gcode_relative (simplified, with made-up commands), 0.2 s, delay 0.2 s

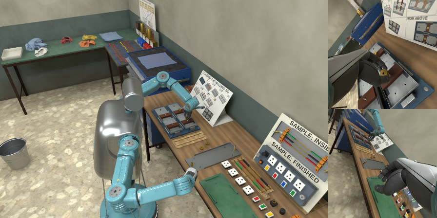R 392 -437 192, 15 21 -97, 55 79 26, 22, tips 15 29 124, 22 65 125, 4 65 125. L 534 241 75, -1 0 -100, 15 -99 0, 18, tips 15 -29 124, 23 -61 125, 6 -63 125. Base. Camera 173 -1203 1198, 10 81 -57, 99 -15 -4

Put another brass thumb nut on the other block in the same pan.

T1 G91 G1 X0.0 Y0.0 Z0.0 A0.0 B0.0 C0.0 S22.1
T2 G91 G1 X0.0 Y-0.1 Z-5.8 A0.0 B0.0 C0.0 S3.1
